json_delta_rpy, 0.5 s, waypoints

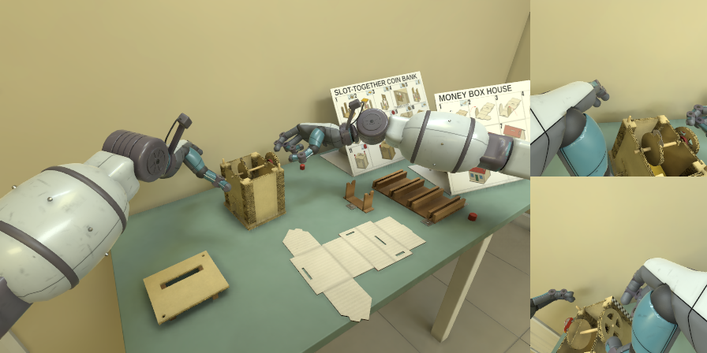R 894 -47 149, -12 92 -38, 99 13 -1, 37, tips 22 19 142, 23 97 144, 9 55 93. L 866 159 158, 9 -70 -71, -99 -13 0, 119, tips 21 44 131, 30 -159 130, 5 -159 132. Base. Camera 209 265 517, 81 -30 -51, -37 -93 -6

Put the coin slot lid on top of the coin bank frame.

{"right": {"position": {"x": 0.2, "y": 0.2, "z": 0.0}, "thumb": {"thumb_x": -0.7, "thumb_y": -0.2, "thumb_z": -0.4}, "index": {"index_x": -0.1, "index_y": 0.1, "index_z": -0.1}, "middle": {"middle_x": 0.0, "middle_y": -0.8, "middle_z": -0.7}}, "left": {"position": {"x": -18.0, "y": 11.6, "z": -9.1}, "rotation": {"roll": 3.5, "pitch": -2.4, "yaw": -7.5}, "thumb": {"thumb_x": 0.0, "thumb_y": -8.0, "thumb_z": 7.5}, "index": {"index_x": -0.1, "index_y": 7.1, "index_z": 7.6}, "middle": {"middle_x": 0.0, "middle_y": 7.5, "middle_z": 7.6}}}
